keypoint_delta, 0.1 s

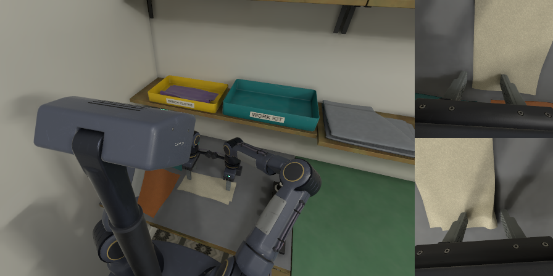R 116 800 667, 0 100 0, 33 0 94, 58. L -68 800 730, 0 100 0, -32 0 -95, 58. Base. Camera 819, 1 62 78, 100 -1 0

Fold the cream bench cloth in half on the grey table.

R500502500 L500502500
